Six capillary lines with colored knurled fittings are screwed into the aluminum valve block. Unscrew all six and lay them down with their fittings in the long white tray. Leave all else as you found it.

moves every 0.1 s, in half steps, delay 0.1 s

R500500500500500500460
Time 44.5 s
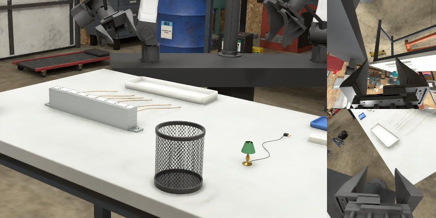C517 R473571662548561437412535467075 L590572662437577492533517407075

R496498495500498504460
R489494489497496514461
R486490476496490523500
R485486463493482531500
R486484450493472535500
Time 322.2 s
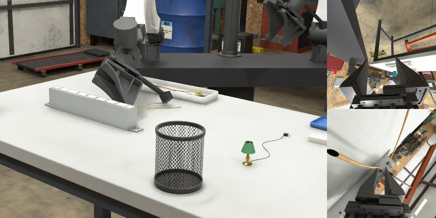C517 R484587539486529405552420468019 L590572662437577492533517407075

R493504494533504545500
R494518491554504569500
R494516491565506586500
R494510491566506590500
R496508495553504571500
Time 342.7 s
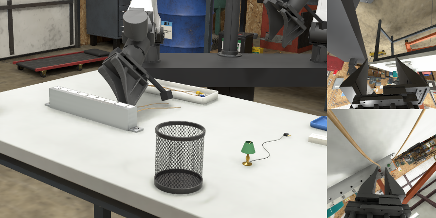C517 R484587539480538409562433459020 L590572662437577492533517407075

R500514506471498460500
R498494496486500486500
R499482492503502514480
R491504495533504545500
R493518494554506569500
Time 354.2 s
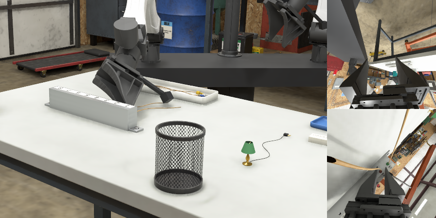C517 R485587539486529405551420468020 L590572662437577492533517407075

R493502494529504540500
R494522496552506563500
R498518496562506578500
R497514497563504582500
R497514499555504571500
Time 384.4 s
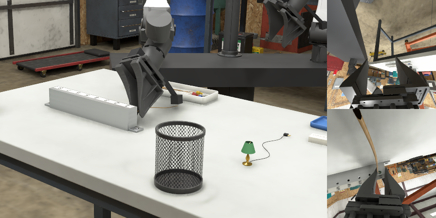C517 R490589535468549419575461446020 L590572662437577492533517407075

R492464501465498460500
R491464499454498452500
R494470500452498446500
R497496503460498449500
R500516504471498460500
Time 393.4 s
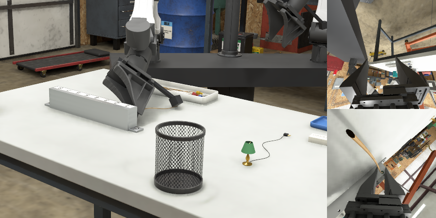C517 R489589536485532406553422465020 L590572662437577492533517407075

R498472490499500507480
R498494494522504534500
R497516497543506554500
R498514494553506567500
R498508494554506569500
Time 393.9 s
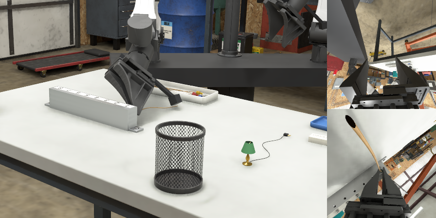C517 R490588535476542413567442454007 L590572662437577492533517407075

R498510496542504556500
R497506499527502534512
R499492498506500510500
R502476499491500493500
R504474500482500483500
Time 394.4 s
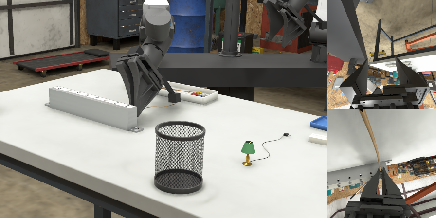C517 R488588534464550421577468444008 L590572662437577492533517407075

R507474501477498475500
R508474503472496468500
R505472502465496460500
R498470501456498451500
R494474500452498446500
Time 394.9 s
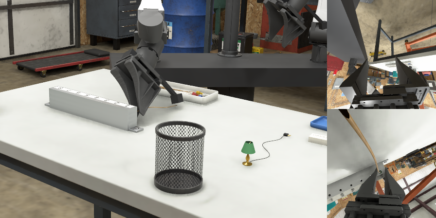C517 R490588535476542412567441454019 L590572662437577492533517407075

R494496500460498449500
R496512502471498460500
R501488491486498486500
R503472486504502516480
R495494487533504549500
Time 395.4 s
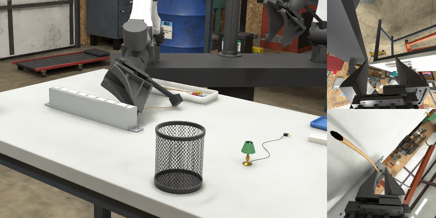C517 R490587535485531406554423465008 L590572662437577492533517407075

R497510488555506573500
R498508490556504574500
R498502490544504562500
R498508494527502539500
R501512497514500518500
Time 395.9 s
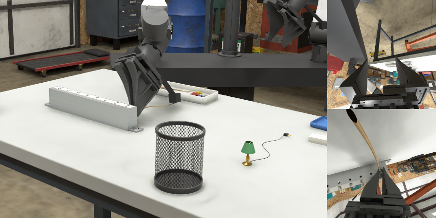C517 R489589535463551422577470444007 L590572662437577492533517407075

R506514498
hold
hold
hold
hold
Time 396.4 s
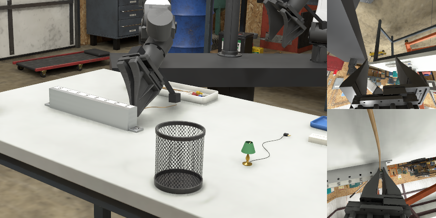C517 R489589535462551423578472444007 L590572662437577492533517407075

hold
hold
hold
hold
hold
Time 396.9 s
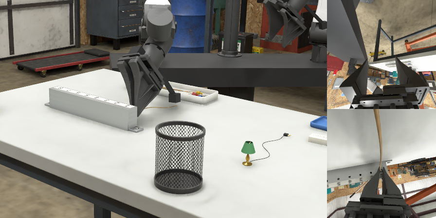C517 R489589535462551423578472444007 L590572662437577492533517407075

hold
R501494497494500496512
R499478498487500488500
R503478503481498480500
R503478507478498472500
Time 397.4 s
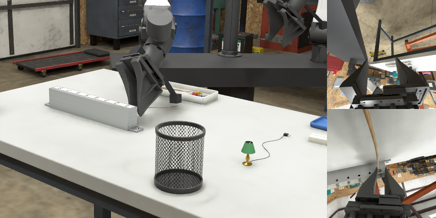C517 R490589534465549420576466445019 L590572662437577492533517407075

R497472503469498467500
R496464500462498459500
R495460498454498452500
R497468497452498446500
R496496502460498449500
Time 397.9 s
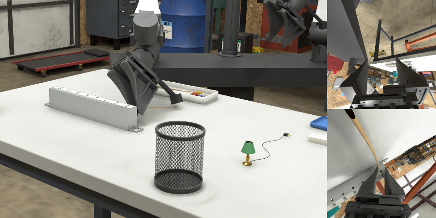C517 R489587535480538410562433458019 L590572662437577492533517407075

R498516505471498460500
R499492498484498483500
R501472491499500507480
R497494493522502534500
R496518495543504554500
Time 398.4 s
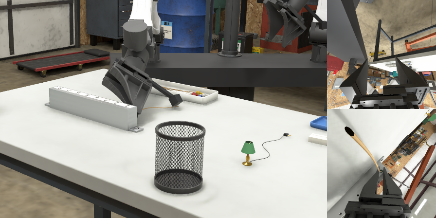C517 R490588535484533407556425464008 L590572662437577492533517407075

R498514494553506567500
R497508493552506570500
R498508496541504554500
R497508499525502535512
R499490498506502510500
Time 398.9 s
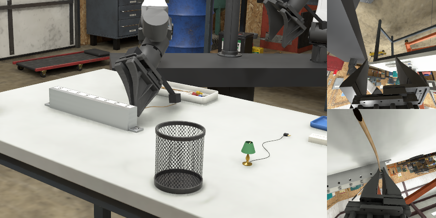C517 R489589535464550421577469445012 L590572662437577492533517407075

R501472497491500493500
R506470498482498482500
R505472502477498475500
R500474504472498468500
R494470502465500460500
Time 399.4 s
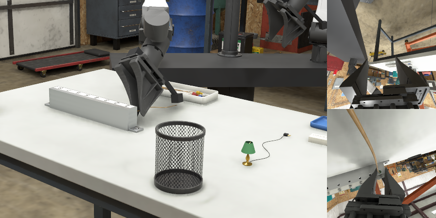C517 R490588535470547417573456448020 L590572662437577492533517407075

R491468499457498453500
R494474500452498446500
R496500502460498449500
R499520503470498458500
R500494494482498483500
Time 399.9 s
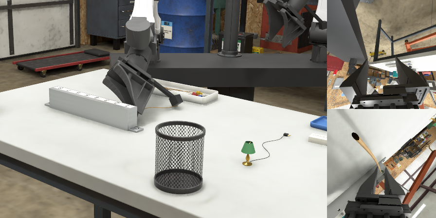C517 R490589536485532406552422465020 L590572662437577492533517407075

R499474487497500508480
R494496491522504534500
R494516496543506554500
R496514495553506567500
R495508493551506568500
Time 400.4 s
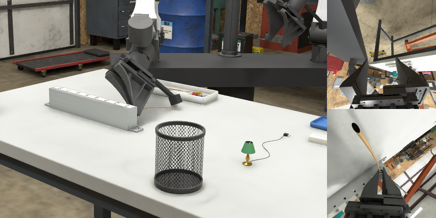C517 R490588535476542413568443453008 L590572662437577492533517407075

R497508497541504554500
R497508499527504534512
R499492498506502510500
R499476498491500493500
R504474498482498483500
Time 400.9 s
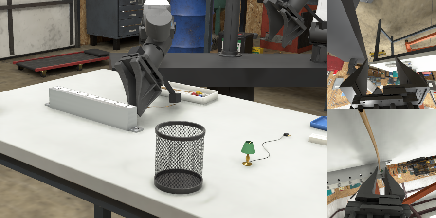C517 R489588534464549421577468444020 L590572662437577492533517407075

R503476503477498475500
R499474503472498468500
R494470500465498460500
R493466499457498453500
R494470500452498446500
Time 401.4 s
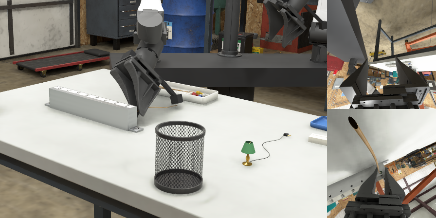C517 R490588535476542412567441454020 L590572662437577492533517407075

R498496501460498449500
R501516502471498460500
R502490495486498486500
R502470488504502516480
R496492491535504549500
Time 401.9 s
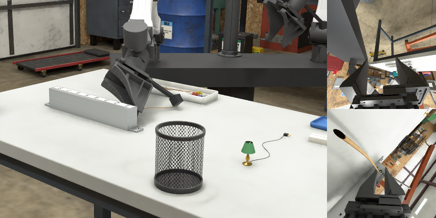C517 R490587535485530406554423466013 L590572662437577492533517407075

R497510493557506572500
R499506492556506574500
R501502491545504564500
R500504496528502538500
R502510499516500519500
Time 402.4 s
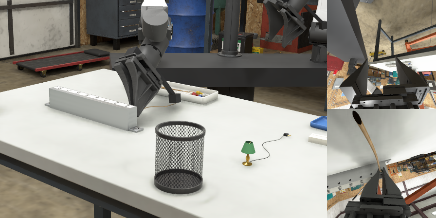C517 R489589535463550422577470444008 L590572662437577492533517407075

R506508500
hold
hold
hold
hold
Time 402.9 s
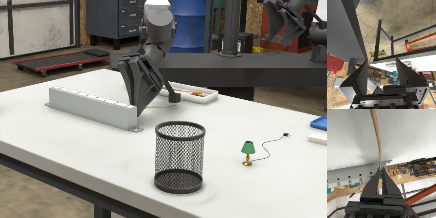C517 R489589534462551423578472444008 L590572662437577492533517407075

hold
hold
hold
hold
hold
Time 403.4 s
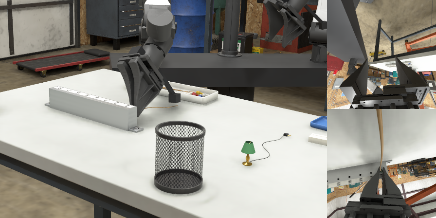C517 R489589534462551423578472444008 L590572662437577492533517407075

hold
R502490499493500494512
R502474499486500486500
R505472502480498478500
R502474506477498475500
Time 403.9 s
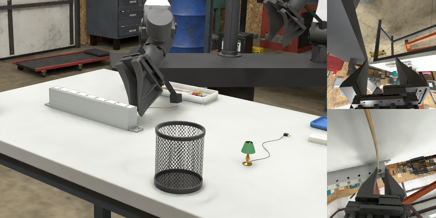C517 R490588534466549420576465446020 L590572662437577492533517407075

R495472504472498468500
R492468501465500460500
R491468499457498453500
R494474500452498446500
R497500503459496447500
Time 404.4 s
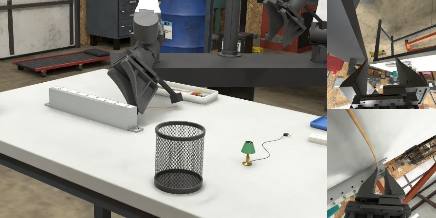C517 R489587535480538410562433458020 L590572662437577492533517407075

R500516504470498458500
R500490496484500483500
R501470487497502510480
R496494491522504534500
R498520494543504554500
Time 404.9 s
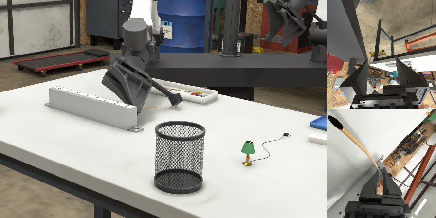C517 R490587535483533407556426463007 L590572662437577492533517407075

R499516492550504566500
R499512492551504568500
R500512494541502554500
R500510496527502534512
R501494497506500510500
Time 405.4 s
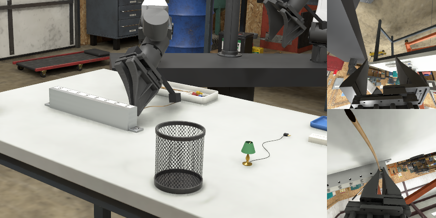C517 R489588535463550422577469444018 L590572662437577492533517407075

R504478498491500493500
R506476500482498482500
R504478505477498475500
R498474505472498468500
R494466502465498460500
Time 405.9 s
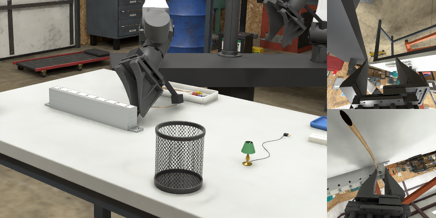C517 R490589535470548417573456448019 L590572662437577492533517407075

R494464500456498451500
R493470499452496446500
R496498500458496450500
R498514501471498460500
R500490494484500483500
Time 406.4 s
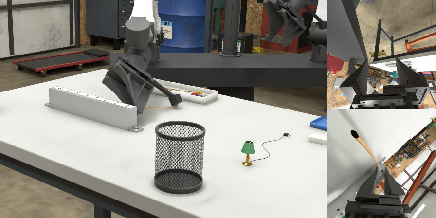C517 R490588535485532406553422466019 L590572662437577492533517407075

R500474489499502507480
R495496493522504534500
R498516494543504554500
R500514494550504566500
R499510492550504566500
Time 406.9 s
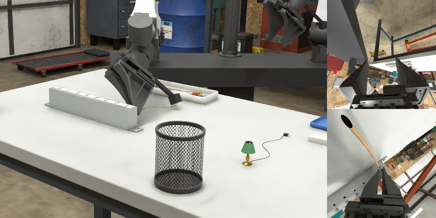C517 R490588535475543413568443453008 L590572662437577492533517407075

R500510496541504553500
R501508497527502534512
R501494497506500510500
R503478497491498493500
R508478499482498483500
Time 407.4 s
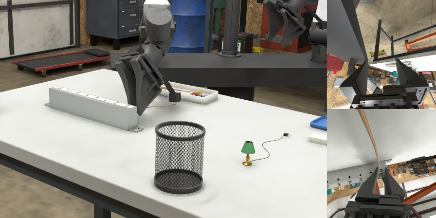C517 R489588534464549421577468444020 L590572662437577492533517407075

R504480505477498475500
R498476505472498468500
R492468501465498460500
R491464499457498453500
R493470499452498446500
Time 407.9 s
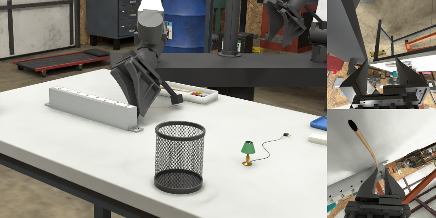C517 R490588535476542412567441454020 L590572662437577492533517407075

R494496500460498449500
R494514502471498460500
R497490497486500486500
R501476491504502516480
R496496491535504549500
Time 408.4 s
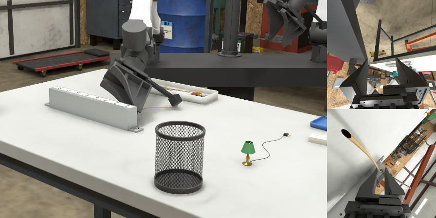C517 R490587535485530406553422466008 L590572662437577492533517407075

R499514492558506574500
R497510493559506577500
R499504492547504563500
R498508496529502540500
R502514499515500520500
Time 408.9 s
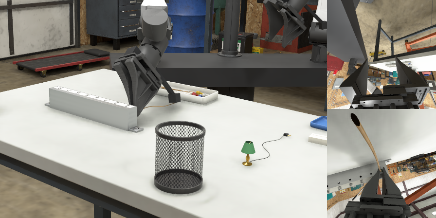C517 R489589534463550422577469444007 L590572662437577492533517407075

hold
R504514498503500503500
hold
hold
hold
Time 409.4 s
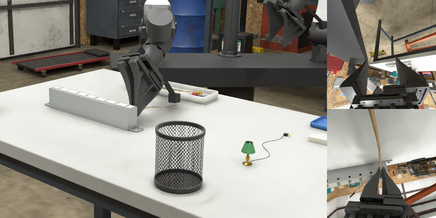C517 R489589534462550422578472444007 L590572662437577492533517407075

hold
hold
hold
hold
hold
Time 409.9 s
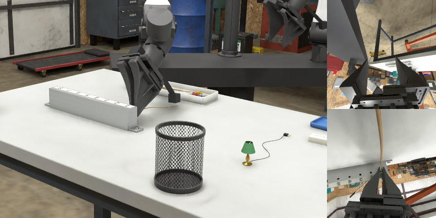C517 R489589534462550422578472444007 L590572662437577492533517407075

hold
hold
R501494497495500493512
R499478498488500486500
R505476502480498478500
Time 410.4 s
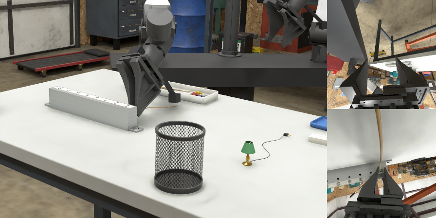C517 R489588534463549421577468444019 L590572662437577492533517407075

R503478507477498475500
R498472505470498469500
R494464500463498461500
R493462499456498451500
R496468500451498444500
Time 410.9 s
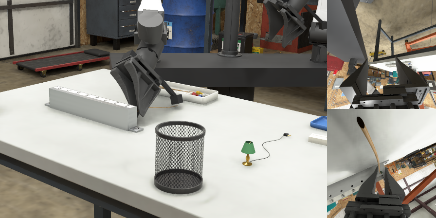C517 R490588535476542412567442454019 L590572662437577492533517407075

R499496503459498447500
R500516504471498460500
R500494496485498484500
R499474487499500509480
R494496491522504534500
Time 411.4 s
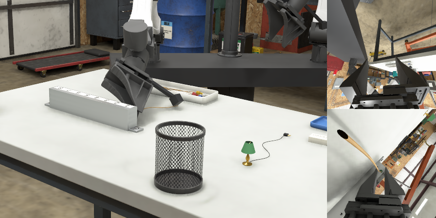C517 R490587535486531406553422466008 L590572662437577492533517407075

R494516491541504553500
R494514491550506566500
R496508491549506569500
R496508495539504553500
R497508497525502535512
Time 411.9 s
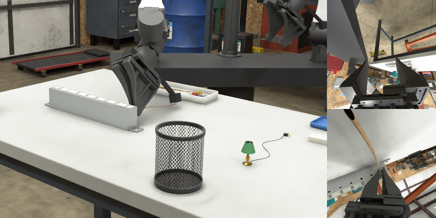C517 R489589535466549420576464445008 L590572662437577492533517407075

R498492496505500511500
R498476496491500493500
R504474498482498483500
R504478505477498475500
R499478507472498468500
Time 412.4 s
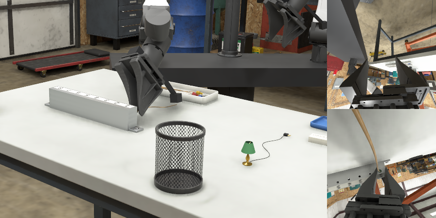C517 R490589535468549419575461447020 L590572662437577492533517407075

R494472502465500460500
R494466500456498451500
R496470500452498446500
R497496503460498449500
R498514505471498460500
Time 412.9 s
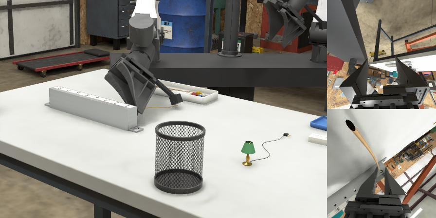C517 R489589536483535408557427462020 L590572662437577492533517407075

R498490496482498483500
R500472489497500508480
R494496491522504534500
R494520496543506554500
R498518494553506567500
